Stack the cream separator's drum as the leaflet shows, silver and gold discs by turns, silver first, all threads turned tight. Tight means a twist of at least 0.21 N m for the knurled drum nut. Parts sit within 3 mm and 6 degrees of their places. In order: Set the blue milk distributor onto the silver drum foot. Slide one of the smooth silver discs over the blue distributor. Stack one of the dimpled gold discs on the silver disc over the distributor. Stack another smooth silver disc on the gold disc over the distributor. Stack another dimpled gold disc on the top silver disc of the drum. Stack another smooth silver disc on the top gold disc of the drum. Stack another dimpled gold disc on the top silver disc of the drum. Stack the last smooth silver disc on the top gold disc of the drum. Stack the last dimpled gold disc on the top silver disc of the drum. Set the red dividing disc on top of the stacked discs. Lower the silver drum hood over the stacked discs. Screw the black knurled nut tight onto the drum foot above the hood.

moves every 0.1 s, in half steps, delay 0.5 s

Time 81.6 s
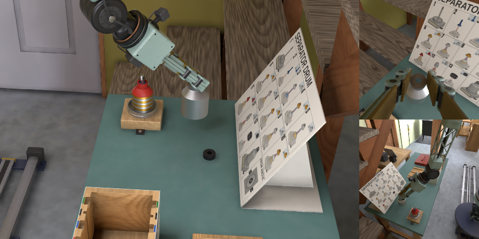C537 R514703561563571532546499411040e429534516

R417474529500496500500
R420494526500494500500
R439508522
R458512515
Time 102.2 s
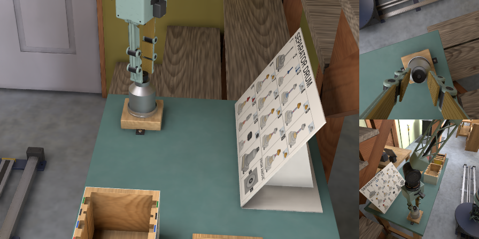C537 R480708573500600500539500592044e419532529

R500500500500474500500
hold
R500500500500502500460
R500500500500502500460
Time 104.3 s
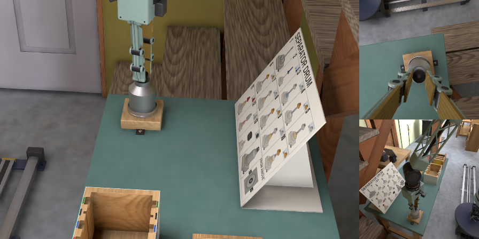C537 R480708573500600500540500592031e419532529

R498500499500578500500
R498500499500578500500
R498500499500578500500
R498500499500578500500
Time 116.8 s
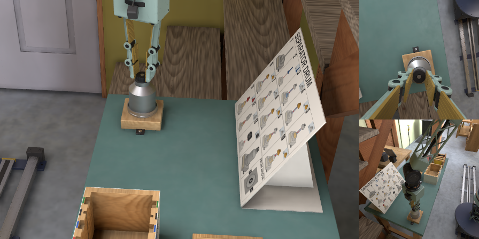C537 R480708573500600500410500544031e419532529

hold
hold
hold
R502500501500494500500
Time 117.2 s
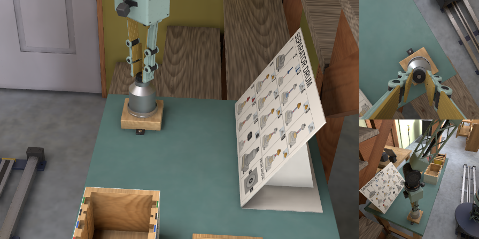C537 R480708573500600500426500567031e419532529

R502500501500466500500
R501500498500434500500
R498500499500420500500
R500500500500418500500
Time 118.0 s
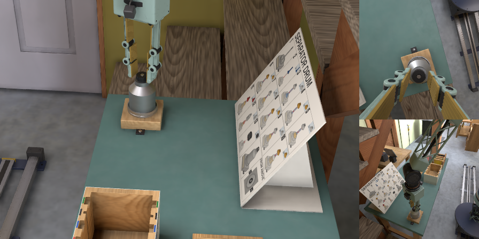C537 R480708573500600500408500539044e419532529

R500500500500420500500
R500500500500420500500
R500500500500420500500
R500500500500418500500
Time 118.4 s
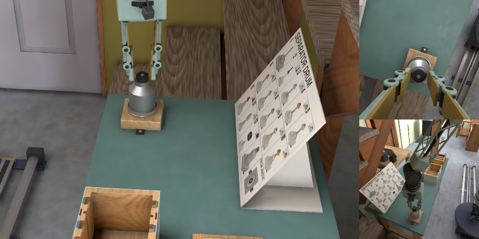C537 R480708573500600500403500477044e419532529

R502500501500418500500
R502500501499420502500
R500500500499420502500
R498500499500420500500
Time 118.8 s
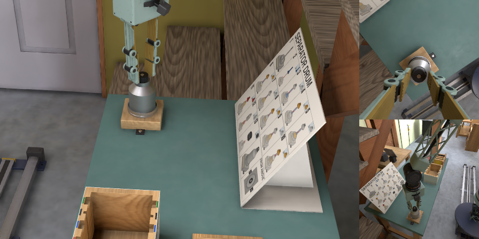C537 R480708573500600500434500425044e419532529

R498500499500420500500
R500500500500418500500
R502500501500418500500
R500500500500420500500
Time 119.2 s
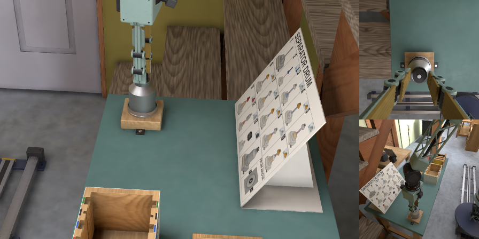C537 R480708573500600500491500400044e419532529

R500500500500420500500
R500500500500420500500
R500500500500418500500
R500500500500418500500
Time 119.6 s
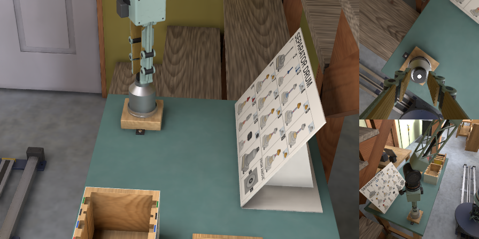C537 R480708573500600500551500414044e419532529

R500500500500420500500
R500500500500420500500
R500500500500418500500
R500500500500418500500
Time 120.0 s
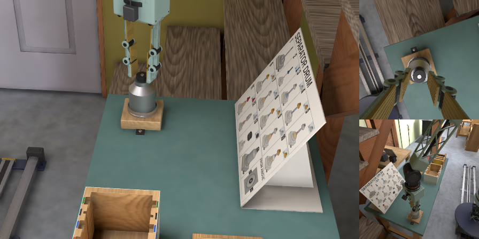C537 R480708573500600500592500460044e419532529

R500500500500420500500
R500500500500420500500
R500500500500420500500
R500500500500420500500
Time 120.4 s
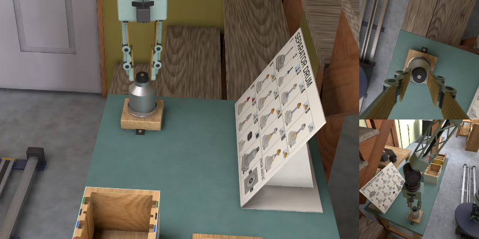C537 R480708573500600500598500521044e419532529

R500500500500418500500
R500500500500418500500
R500500500500420500500
R500500500500420500500
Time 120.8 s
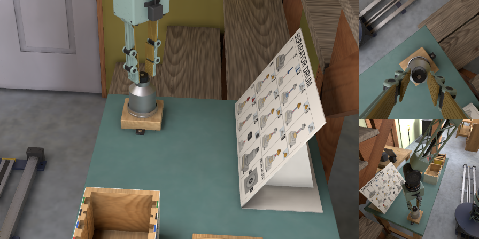C537 R480708573500600500567500574044e419532529

R500500500500420500500
R500500500500438500500
R500500500500470500500
hold
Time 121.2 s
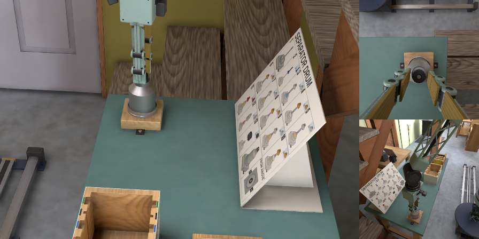C537 R480708573500600500510500599044e419532529

hold
R500500500500502500460
R500500500500502500460
R500500500500500500460
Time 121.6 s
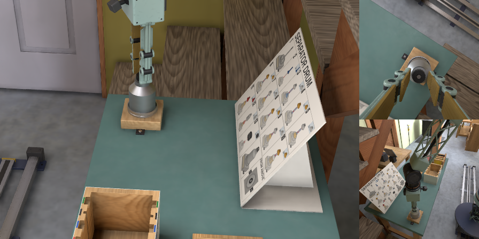C537 R480708573500600500460500592044e419532529

R500500500500500500468
hold
hold
R500500500502518501500
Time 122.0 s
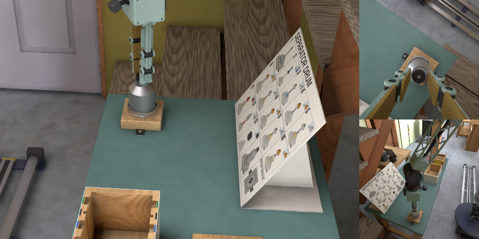C537 R480708573500600500460500592038e419532529

R500500500502552501500
R500500500500574500500
R499500502500580500500
R499500502500582500500
R500500500500582500500
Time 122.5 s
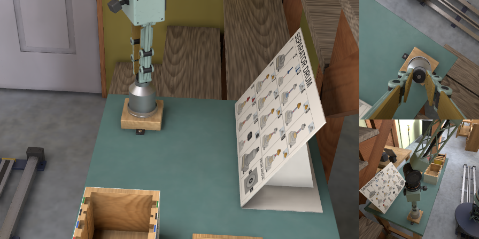C537 R480708573500600500460500592031e419532529

R500500500500580500500
R500500500500580500500
R500500500500580500500
R500500500500580500500
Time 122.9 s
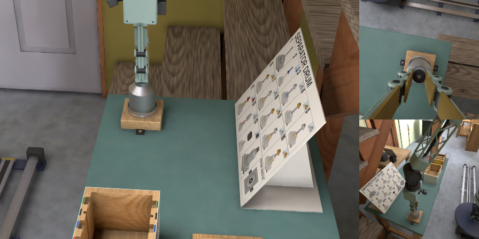C537 R480708573500600500508500600031e419532529

R500500500500578500500
R498500499500578500500
R498500499500578500500
R498500499500578500500
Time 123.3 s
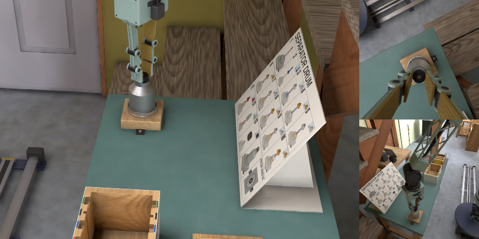C537 R480708573500600500565500576031e419532529

R498500499500578500500
R498500499500578500500
R498500499500580500500
R498500499500580500500
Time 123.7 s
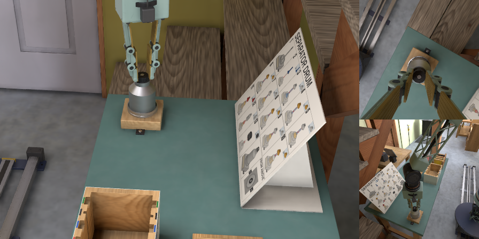C537 R480708573500600500597500526031e419532529

R498500499500580500500
R498500499500582500500
R498500499500582500500
R498500499500580500500
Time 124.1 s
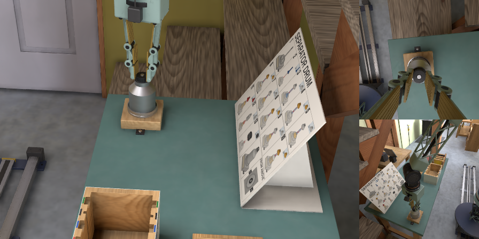C537 R480709573500600500594500466031e419533529

R498498499500580500500
R497498501500582500500
R497498501500582500500
R497498501500580500500
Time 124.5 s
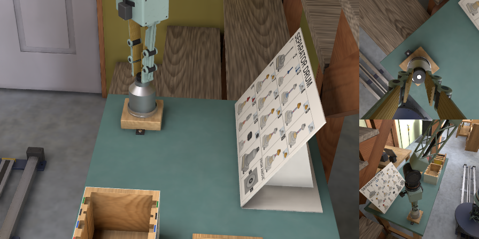C537 R480709573500600500557500418031e419533529

R498498499499580502500
R498498499499582502500
R497498501500582500500
R497498501500580500500
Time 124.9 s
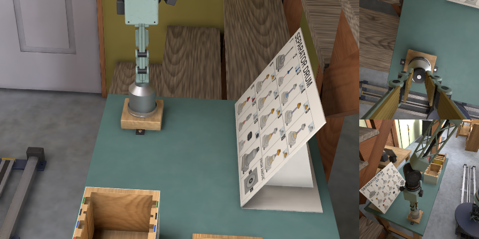C537 R480709573500600500498500400031e419532529

R497498501502580501500
R498498499502582501500
R497498501502582501500
R497498501500580500500
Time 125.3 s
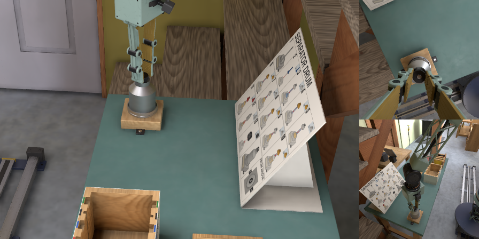C537 R480709572500600500440500420031e419532529

R499498502500580500500
R499498502500582500500
R499498502500582500500
R499498502500580500500
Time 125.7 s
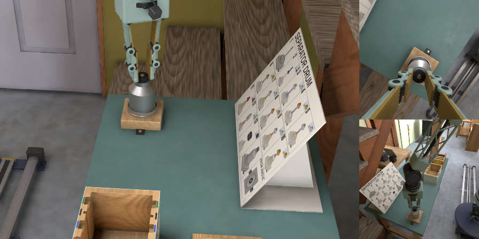C537 R480709572500600500404500471031e419533529

R499498502500556500500
hold
R499498502500504500500
hold
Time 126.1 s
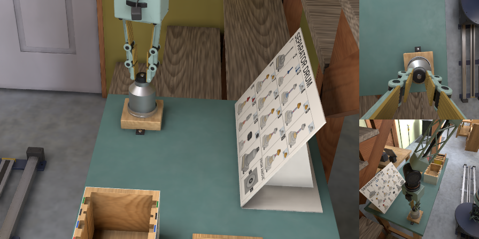C537 R480709572500600500405500532031e419533529

R499498502500498500513
hold
hold
hold
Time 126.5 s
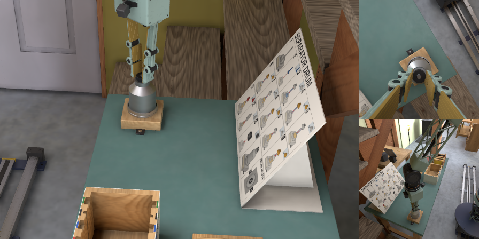C537 R480709572500600500426500567031e419533530

hold
R500500500500476500500
R501500498500444500500
R500500500500426500500
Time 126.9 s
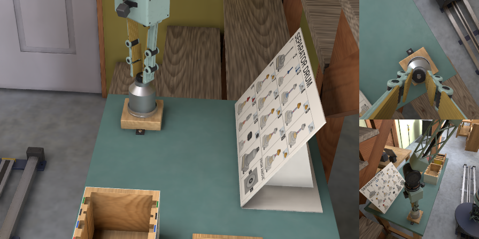C537 R480709573500600500426500567040e419533530

R500500500500420500500
R500500500500420500500
R500500500500422500500
R500500500500422500500
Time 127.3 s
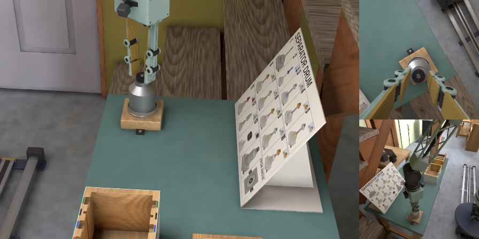C537 R480709573500600500421500562044e419533530

R500500500500422500500
R500500500500422500500
R500500500500422500500
R500500500500422500500
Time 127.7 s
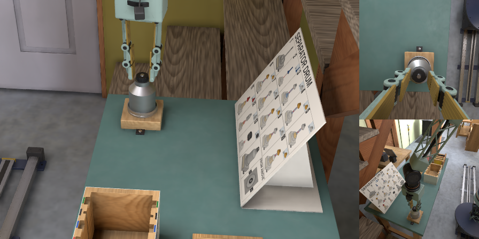C537 R480709573500600500400500507044e419533530

R500500500500422500500
R500500500500420500500
R500500500500420500500
R500500500500422500500
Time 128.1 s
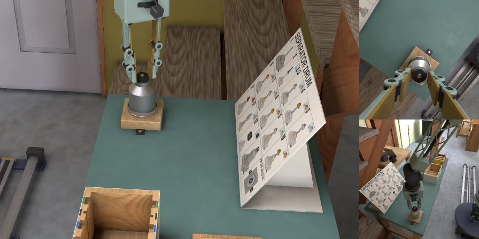C537 R480709573500600500414500450044e419532530

R500500500500422500500
R500500500500426500500
R500500500500452500500
hold
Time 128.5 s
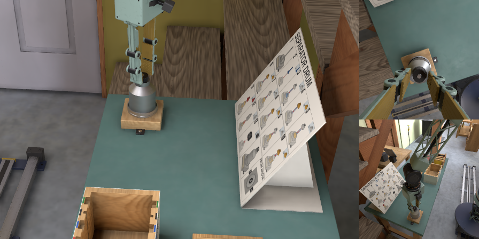C537 R480709573500600500458500409044e419532529

hold
R500500500500500500460
R500500500500500500460
R500500500500502500460
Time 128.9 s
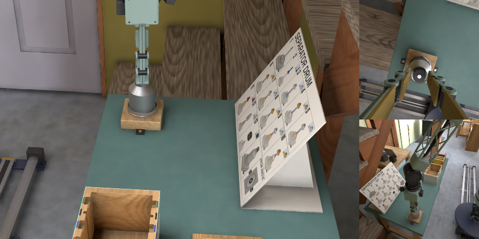C537 R480709573500600500516500401044e419532529

R500500500500500500466
R500500500500504500500
R500500500500532500500
R500500500500564500500
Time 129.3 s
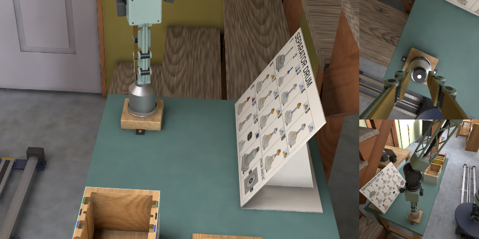C537 R480709573500600500524500403044e419532529

R500500500500578500500
R500500500500580500500
R500500500500580500500
R500500500500580500500
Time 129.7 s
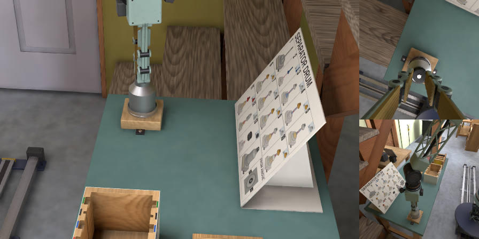C537 R480709572500600500522500403031e419532529

R500500500500580500500
R500500500500582500500
R500500500500582500500
R500500500500580500500
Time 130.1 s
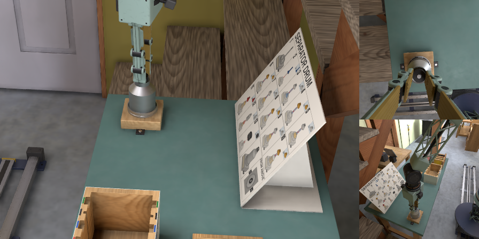C537 R480709573500600500469500405031e419532529

R500500500500580500500
R498500499500580500500
R498500499500580500500
R498500499502582501500
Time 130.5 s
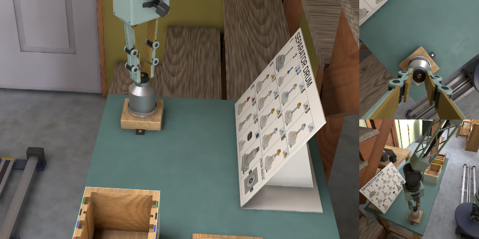C537 R480709573500600500419500441031e419532530

R498500499502580501500
R498500499500550500500
R498500499500520500500
hold
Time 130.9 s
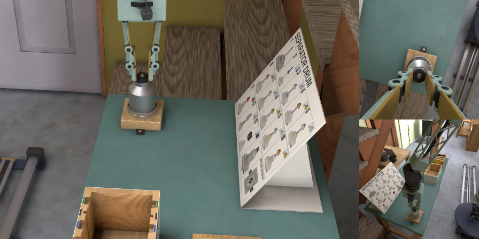C537 R480709573500600500400500499031e419533530

hold
R498500499499524502500
R498500499499542502500
R499500502500530500500
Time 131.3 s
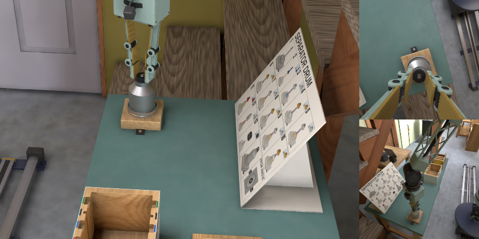C537 R480709573500600500412500548031e419532529

hold
hold
R500500500500502500525
hold
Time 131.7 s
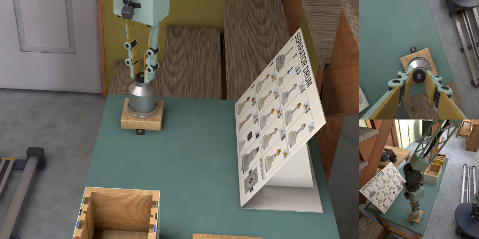C537 R480709572500600500417500555031e419532529

hold
hold
hold
hold
